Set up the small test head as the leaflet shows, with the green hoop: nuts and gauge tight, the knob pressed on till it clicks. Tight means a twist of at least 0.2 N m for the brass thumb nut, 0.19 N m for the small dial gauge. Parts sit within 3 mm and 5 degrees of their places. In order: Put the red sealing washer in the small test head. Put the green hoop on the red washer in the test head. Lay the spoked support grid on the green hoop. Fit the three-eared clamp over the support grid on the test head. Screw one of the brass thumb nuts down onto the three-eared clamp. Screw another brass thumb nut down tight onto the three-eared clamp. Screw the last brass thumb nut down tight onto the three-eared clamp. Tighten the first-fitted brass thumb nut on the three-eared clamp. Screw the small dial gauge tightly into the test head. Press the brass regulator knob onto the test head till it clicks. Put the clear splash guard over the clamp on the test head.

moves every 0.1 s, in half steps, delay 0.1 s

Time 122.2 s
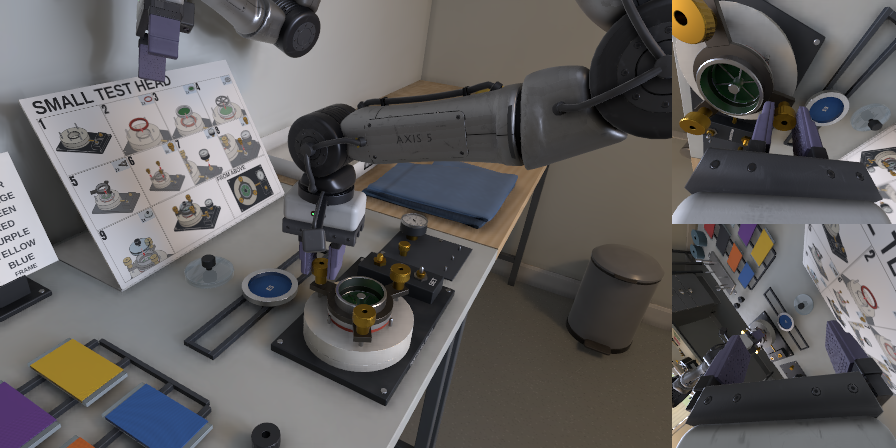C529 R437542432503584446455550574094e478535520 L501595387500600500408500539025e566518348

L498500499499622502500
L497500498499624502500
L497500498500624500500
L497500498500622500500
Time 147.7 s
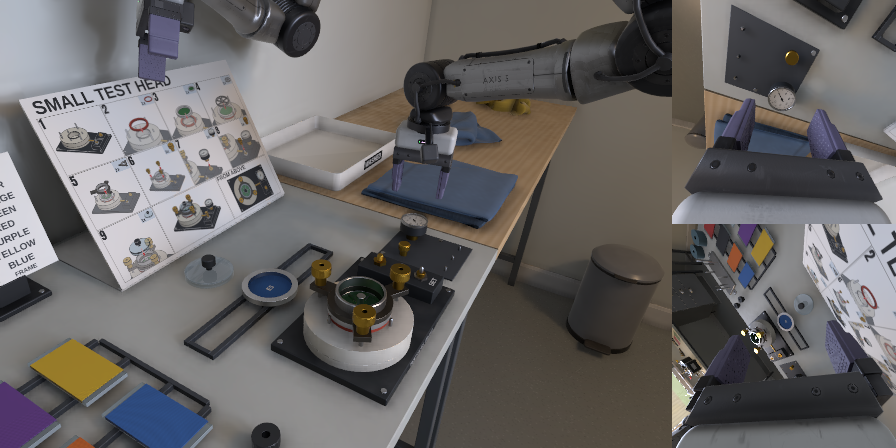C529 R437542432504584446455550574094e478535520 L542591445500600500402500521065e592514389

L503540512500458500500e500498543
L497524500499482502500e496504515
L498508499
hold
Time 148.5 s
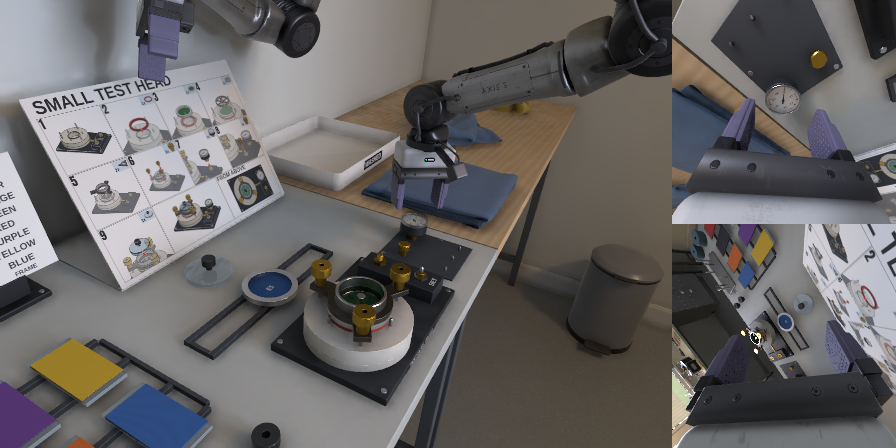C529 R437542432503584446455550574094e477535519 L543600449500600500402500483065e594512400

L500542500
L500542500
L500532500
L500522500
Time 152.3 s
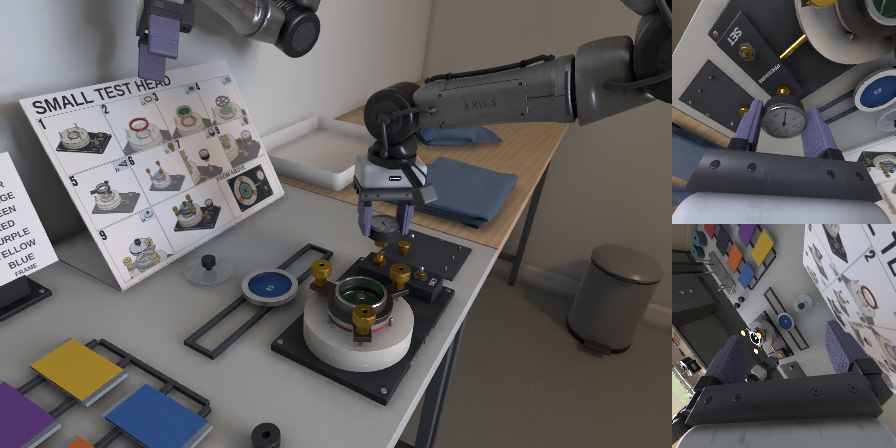C529 R437542432503584446455550574094e478535520 L524594414500600500402500483049e588515375

L500516500
L501512498
L500510500
L500510500
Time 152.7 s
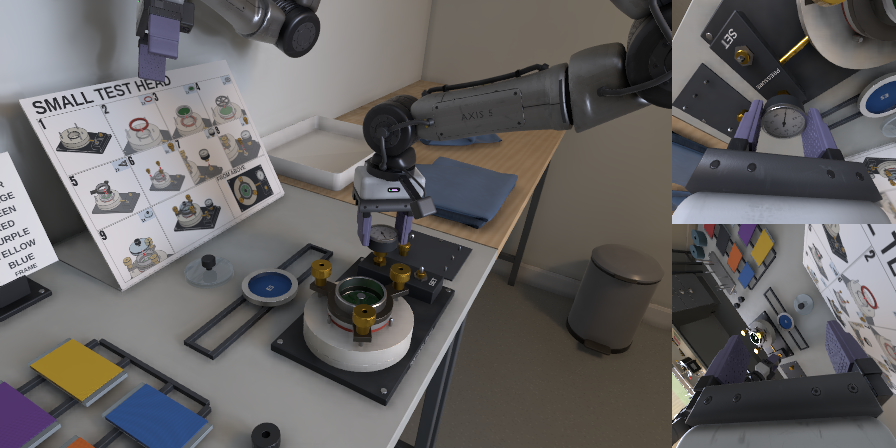C529 R437542432503584446455550574094e478535520 L524598414500600500402500483049e587516376

L500508500
hold
L499502502
hold
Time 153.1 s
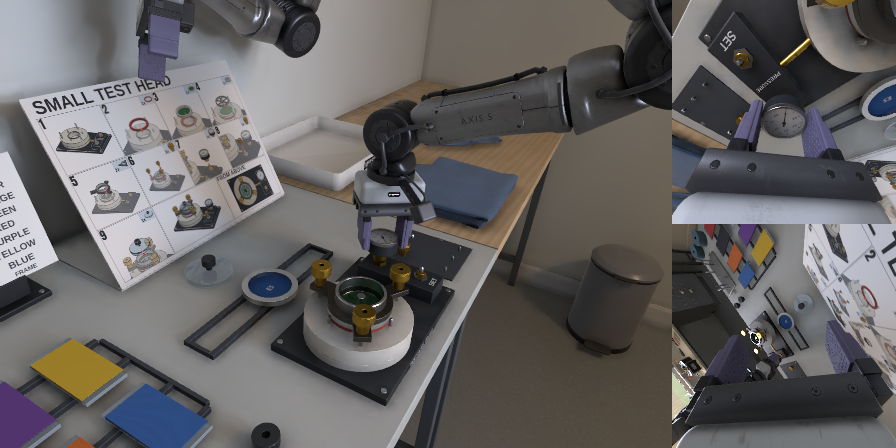C529 R437542432503584446455550574094e478535520 L524600413500600500402500483049e587517376

hold
L499502502500548500500e473510454
L499502502500594500500
L499502502500616500500e430516404
L499502502500618500500
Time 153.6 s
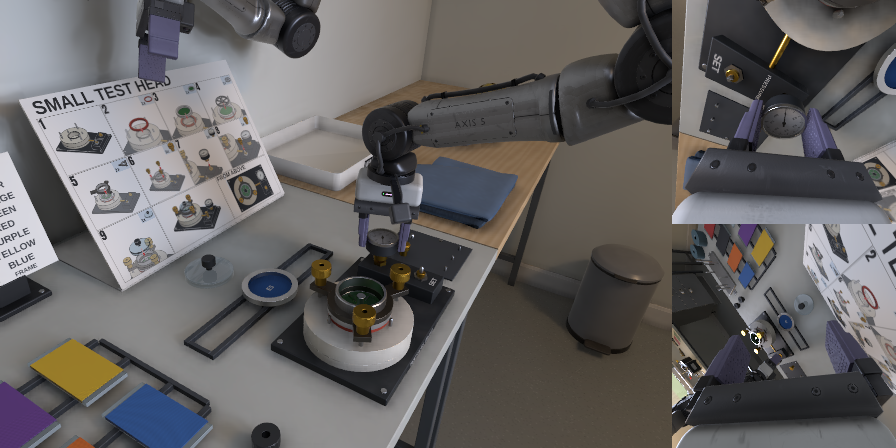C529 R437542432503584446455550574094e478535519 L524600413500600500403500525049e582518368

L500502500500620500500
L500502500500620500500e422510435
L500502500500620500500
L500502500500618500500
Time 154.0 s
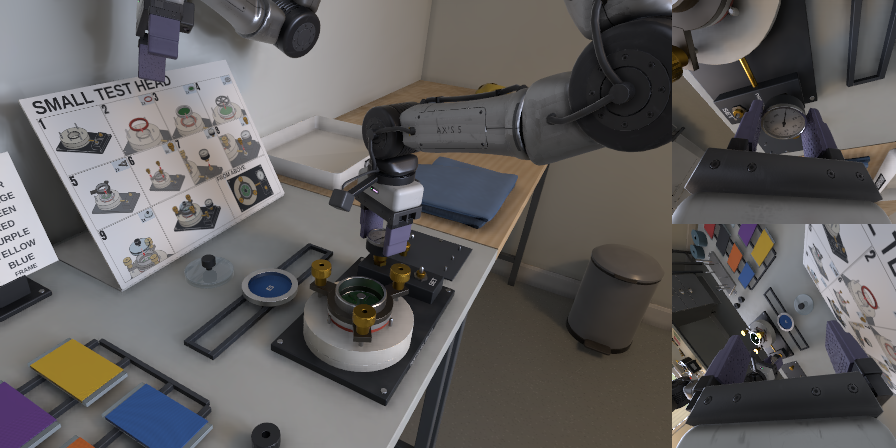C529 R437542432503584446455550574094e477535519 L524600413500600500455500589049e566521352

L498502499500618500500
L498502499500618500500e422506463
L498502499500618500500
L498502499500618500500
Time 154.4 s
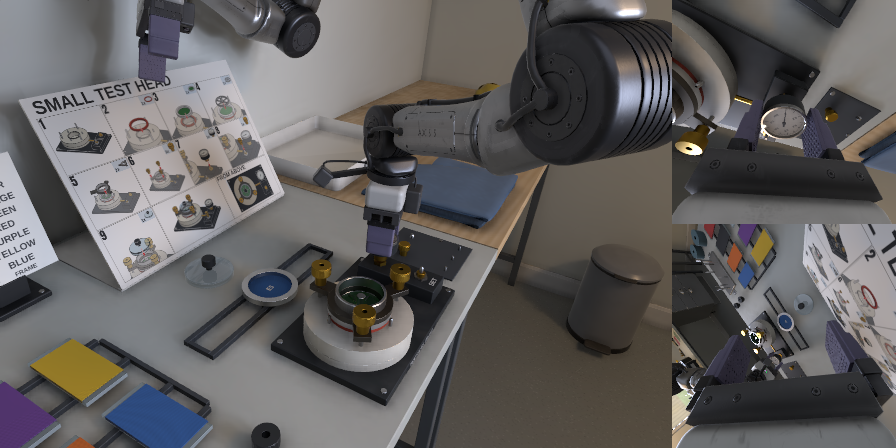C529 R437542432503584446455550574094e478535520 L524600413500600500537500593049e551522343

L498502499500620500500
L498502499500620500500e427500484
L497502498499618502500
L497502498499618502500
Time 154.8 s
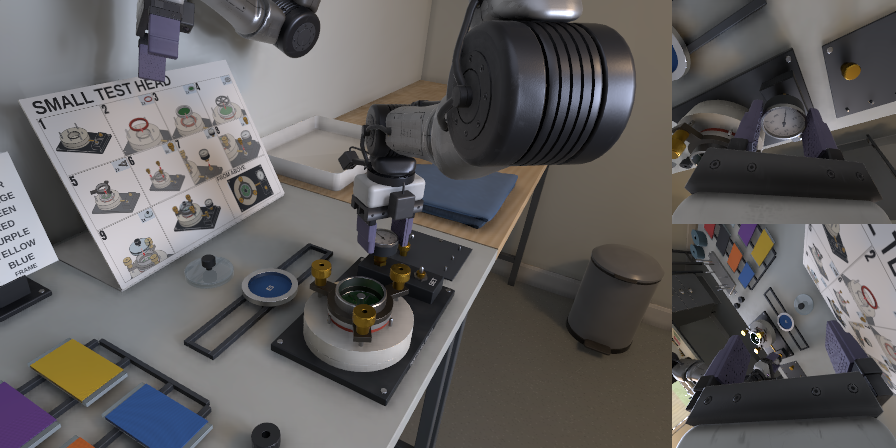C529 R437542432503584446455550574094e477535519 L524600413500600500595500532049e537522339

L496502499500618500500
L496502499500618500500e424500500
L496502499499618502500
L496500499500618500500
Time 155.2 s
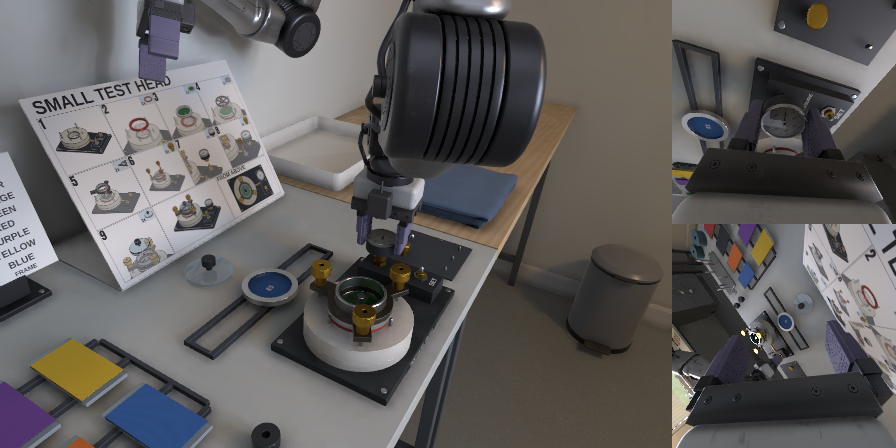C529 R437542432503584446455550574094e478535520 L524600413500600500587500451049e522522338

L497500500500618500500
L496500502500620500500e418496518
L496500502502620501500
L496500502502618501500e429496524
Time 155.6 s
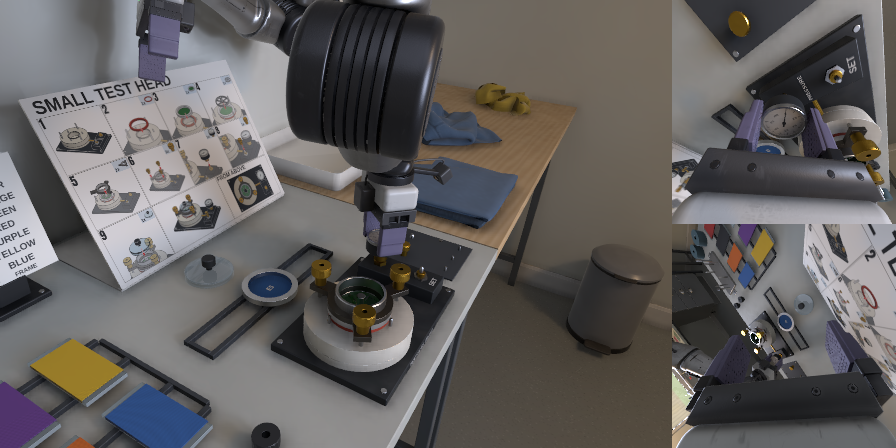C529 R437542432503584446455550574094e478535520 L524600413500600500520500402049e507522340

L497500500500618500500e461498515
L497500500500618500500e487500507
L499500502500618500500e499500502
L499500502500620500500e492500504
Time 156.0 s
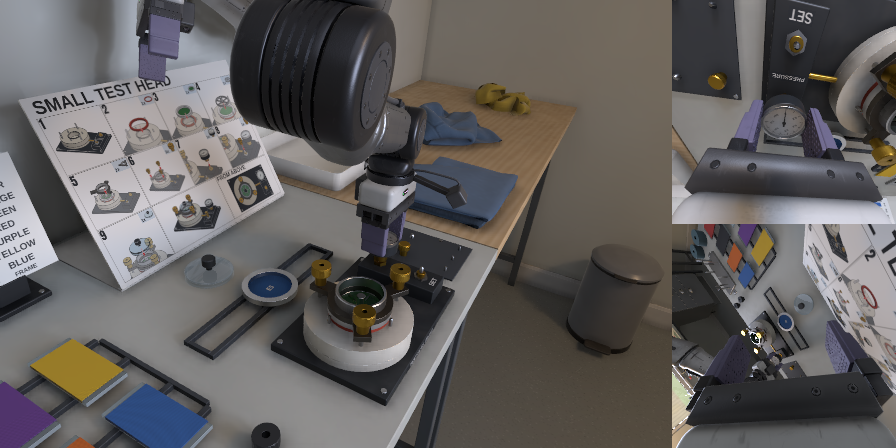C529 R437542432503584446455550574094e477535519 L524600413500600500440500420049e497521343

L499500502500620500500e481498508
L499502502500610500510e465496516
L499502502500570500506
L499500502500526500500
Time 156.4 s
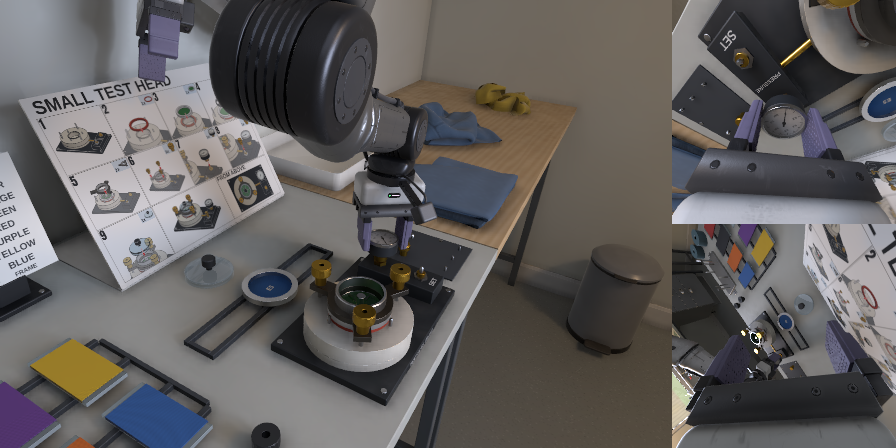C529 R437542432503584446455550574094e478535520 L524600413500600500401500488049e494521345

hold
L499500502500500500500
hold
L500500500500492500500
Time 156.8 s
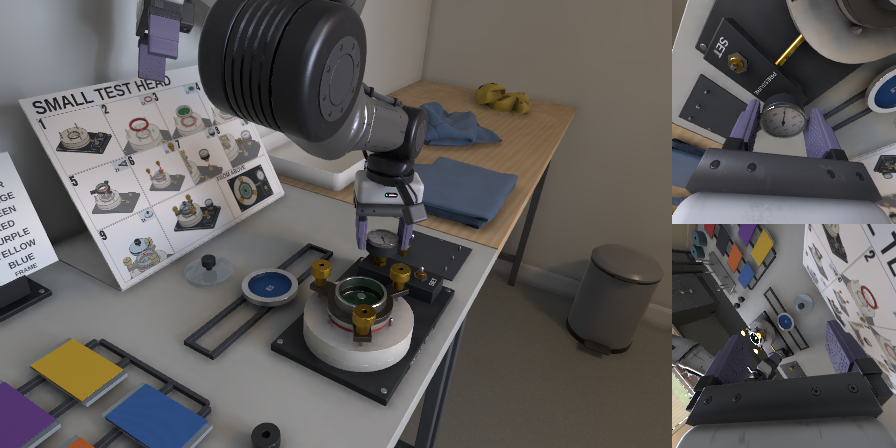C529 R437542432503584446455550574094e478535520 L524600414500600500400500493055e492521346

L500500500500452500500
L500500500500410500500
L502500497500386500500
L501500498502382501500
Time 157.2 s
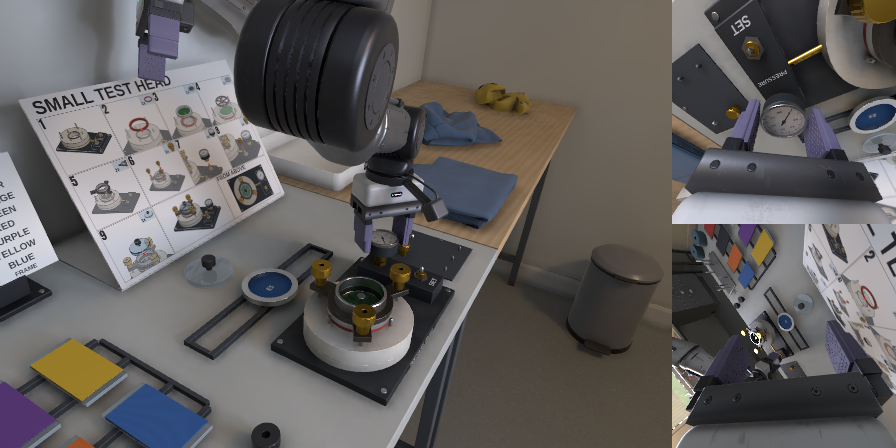C529 R437542432504584446455550574094e478535520 L524600414500600500412500452055e498521343

L498500499502382501500
L500500500500384500500
L500500500500384500500
L500502500500384500500
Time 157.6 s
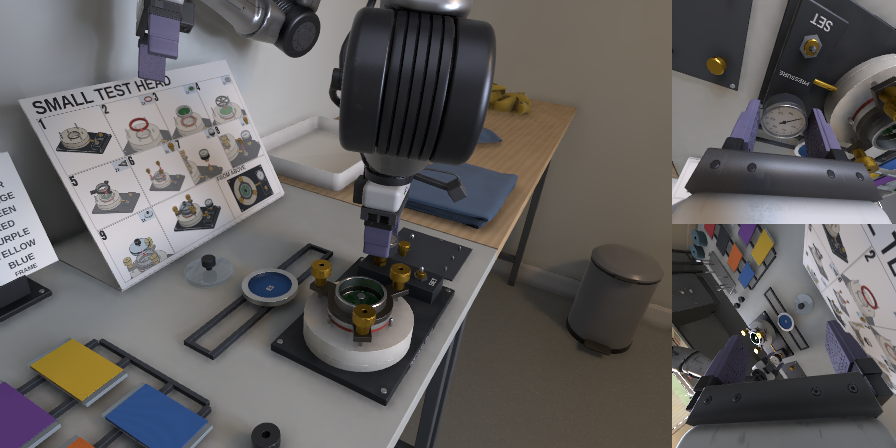C529 R437542432504584446455550574094e478535520 L523600414500600500479500402055e515522339

L501502498500384500500
L500500500499384502500
L500500500499382502500
L500500500500382500500
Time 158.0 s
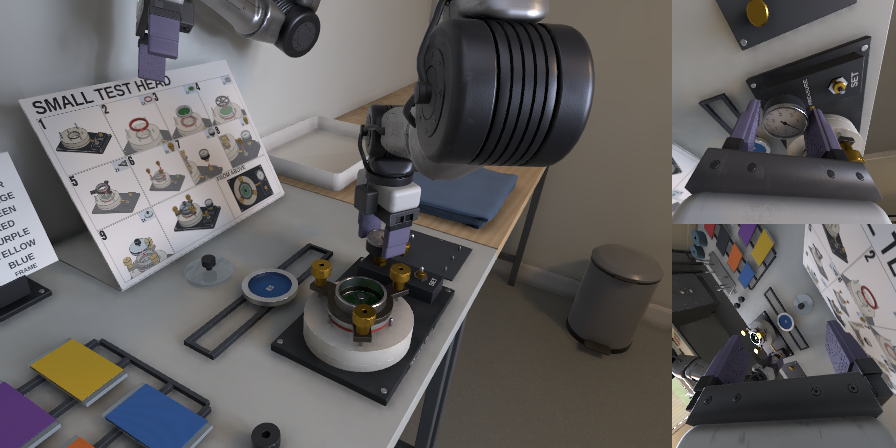C529 R437542432504584446455550574094e478535520 L523600413500600500559500419055e530523338

L501500498502384501500
L500500500499384502500
L500500500500384500500
L499500502500382500500
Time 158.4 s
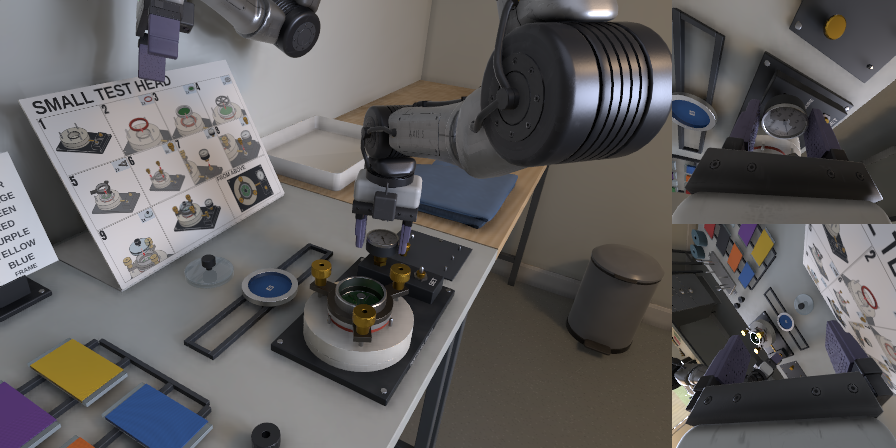C529 R437542432504584446455550574094e478535520 L524600413500600500598500481055e544522341

L501500498500384500500
L502500501500384500500
L502500501499384502500
L502500501499382502500
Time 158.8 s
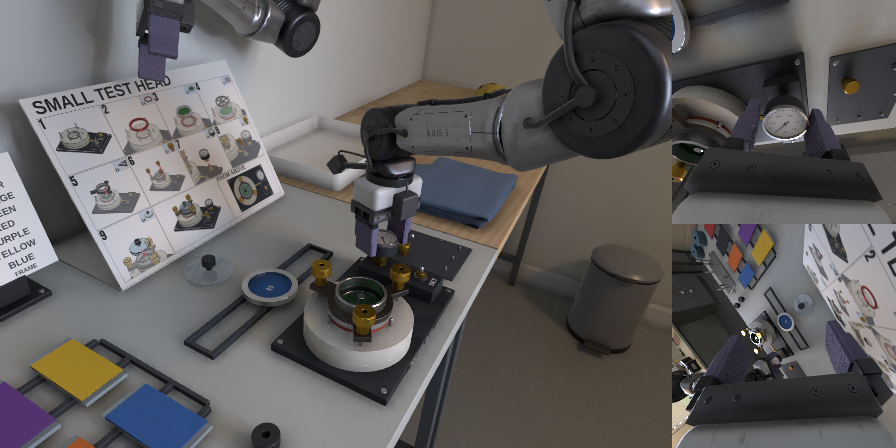C529 R437542432504584446455550574094e478535520 L524600413500600500572499569055e559521347

L502500501500382500500e571492555
L500500500500384500500
L497498500499384502500
L500498503499384502500
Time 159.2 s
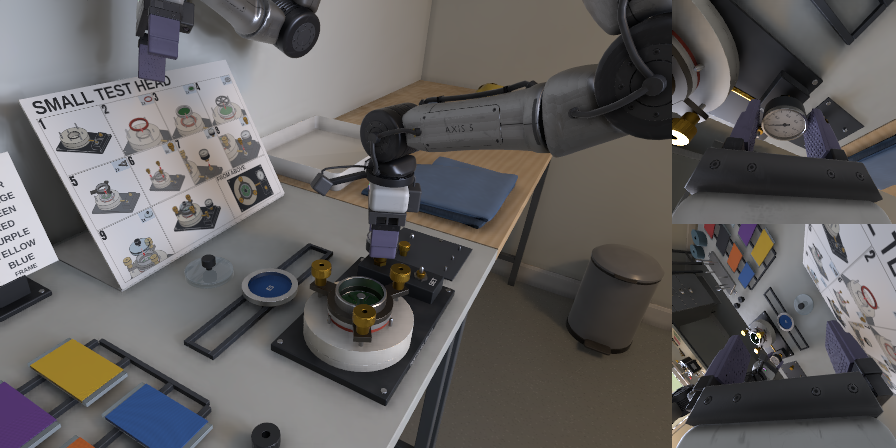C529 R437542432503584446455550574094e477535520 L524601413500600500495500600055e575520359

L500500503500384500500
L500500500500384500500e555482605
L499500502500382500500
L499500502499382502500
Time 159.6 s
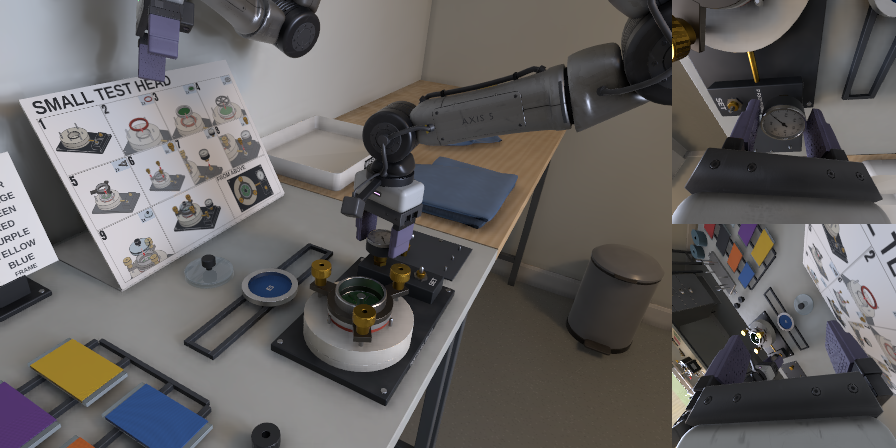C529 R437542432503584446455550574094e477535519 L524600413500600500422500562055e588516380

L499500502499384502500e524478630
L500500500499392502485
L500500500500432500500
L500500503500474500500
